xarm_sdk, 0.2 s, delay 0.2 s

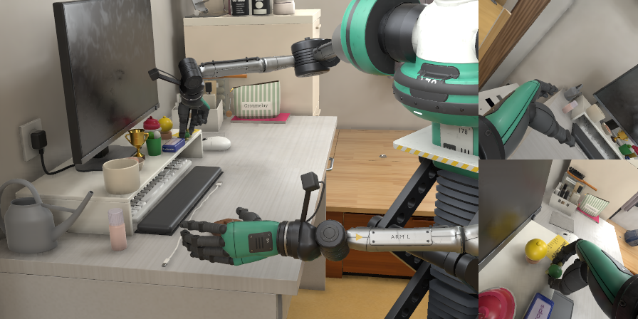R 295 -710 108, 16 -13 -98, -68 -73 -1, 30, tips 15 22 125, 24 64 126, 6 69 125, -10 40 66, -22 39 60. L 547 -114 114, 4 -100 -7, -100 -4 0, 96, tips 15 12 123, 21 -106 124, 4 -106 125, -13 -107 122, -28 -104 102. Camera 1020 734 534, -51 -81 -30, -84 54 -4
right.set_servo_cartesian([295.3, -710.5, 108.0, -179.4, -12.0, -43.0])
right.set_gripper_position(263)
right.move_thumb(15.3, 22.1, 124.6)
right.move_index(23.8, 64.4, 125.7)
right.move_middle(6.0, 69.2, 125.2)
right.move_ring(-10.0, 40.0, 66.3)
right.move_little(-21.7, 38.9, 60.1)
left.set_servo_cartesian([547.1, -114.2, 114.0, -179.7, -85.9, -88.1])
left.set_gripper_position(850)
left.move_thumb(15.1, 12.0, 123.1)
left.move_index(21.1, -105.7, 124.2)
left.move_middle(4.0, -106.2, 125.3)
left.move_ring(-12.5, -106.9, 121.6)
left.move_little(-28.1, -104.4, 102.2)

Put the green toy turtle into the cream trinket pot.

right.set_servo_cartesian([293.8, -708.4, 119.4, -179.4, -12.0, -43.1])
right.set_gripper_position(72)
right.move_thumb(16.4, 39.6, 121.4)
right.move_index(22.6, 58.1, 123.5)
right.move_middle(6.3, 60.4, 123.1)
right.move_ring(-10.0, 40.0, 61.7)
right.move_little(-20.2, 39.0, 55.5)
left.set_servo_cartesian([547.1, -114.0, 113.9, -179.8, -85.9, -88.0])
